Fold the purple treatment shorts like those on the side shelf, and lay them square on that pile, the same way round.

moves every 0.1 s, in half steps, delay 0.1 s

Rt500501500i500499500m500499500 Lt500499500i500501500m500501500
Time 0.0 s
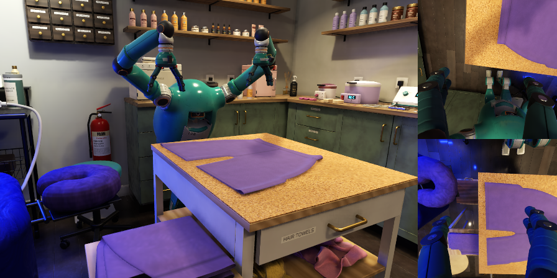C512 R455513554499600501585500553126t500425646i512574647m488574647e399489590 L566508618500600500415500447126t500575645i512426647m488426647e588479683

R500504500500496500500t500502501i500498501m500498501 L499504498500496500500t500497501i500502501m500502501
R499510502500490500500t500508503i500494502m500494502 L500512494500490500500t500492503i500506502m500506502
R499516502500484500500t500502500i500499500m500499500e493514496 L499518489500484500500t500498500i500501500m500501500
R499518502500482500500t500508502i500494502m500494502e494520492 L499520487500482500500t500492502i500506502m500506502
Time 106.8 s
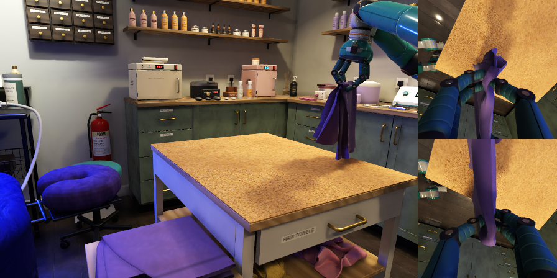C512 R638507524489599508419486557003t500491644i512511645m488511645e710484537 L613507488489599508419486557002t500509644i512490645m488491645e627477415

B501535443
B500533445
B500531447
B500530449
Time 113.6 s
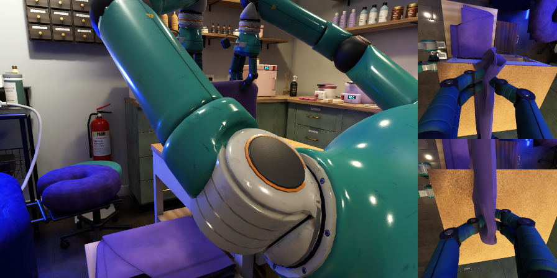C512 R521507457494599512452487587003t500491643i512511645m488511645e588484437 L482507435493599512453486587002t500509643i512490645m488491645e461477362

B500532500
B500531500
B500529500
B500528500
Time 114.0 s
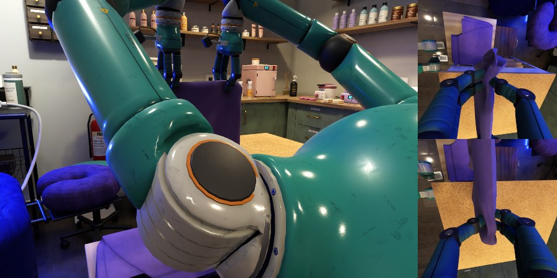C512 R509507450494599512452486587003t500491643i512511645m488511645e576484430 L469507429493599512453486587002t500509643i512490645m488491645e449477355

B500527500
B501526500
B501524500
B500523501
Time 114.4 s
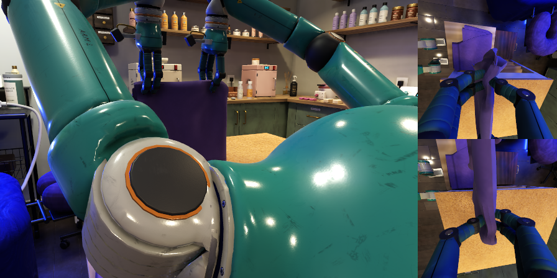C512 R498507445494599512452486587003t500491643i512511645m488511645e566484425 L459507423493599512453486587002t500509643i512490645m488491645e439477350

B500521501
B500519500
B500518500
B500516500
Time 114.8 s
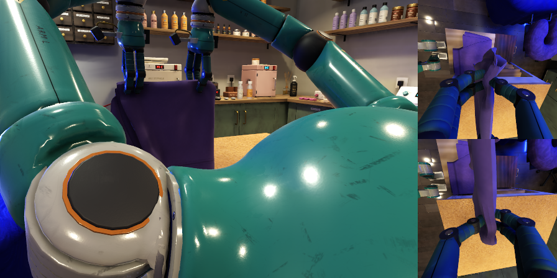C512 R491507441494599512452486587003t500491643i512511645m488511645e560484422 L452507419493599512453486587002t500509643i512490645m488491645e433477347

B500515500
B500513500
B500511500
B500509500
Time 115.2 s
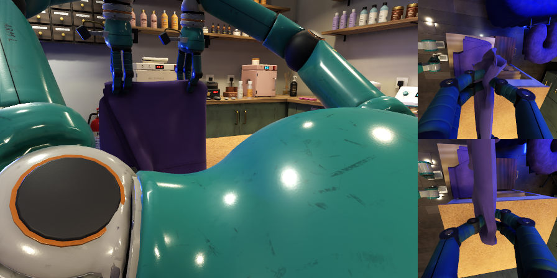C512 R485507438494599512452487587003t500491643i512511645m488511645e554484419 L446507416493599512453486587002t500509643i512490645m488491645e428477344

B500508500
B500506500
B500505500
hold
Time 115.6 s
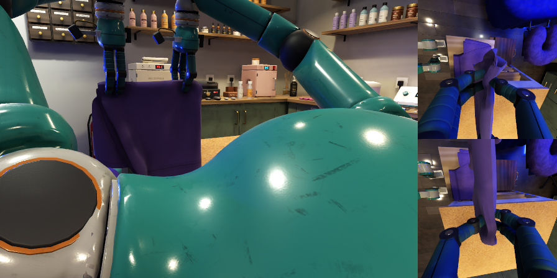C512 R482507436494599512452487587003t500491643i512511645m488511645e551484417 L443507415493599512453486587002t500509643i512490645m488491645e425477342

hold
hold
hold
hold
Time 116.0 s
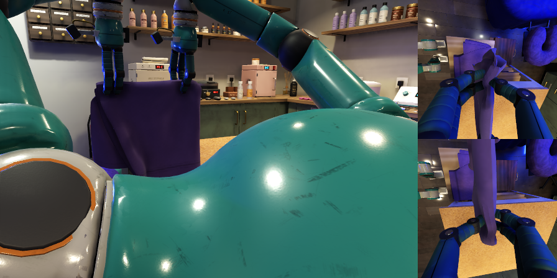C512 R482507436494599512452487587003t500491643i512511645m488511645e550484417 L443507415493599512453486587002t500509643i512490645m488491645e424477342

hold
hold
hold
hold
